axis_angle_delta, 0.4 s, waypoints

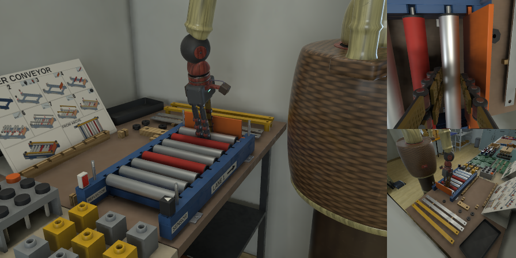R 478 110 73, 10 -22 -97, 38 -89 24, 29. Base. Camera -318 766 487, 74 -56 -36, -61 -79 -2

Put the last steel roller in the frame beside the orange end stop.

position: -0.1 0.0 -0.5; rotation: -0.50 0.51 0.70 0.1; gripper: 3.9
base: 0.0 0.0 0.0
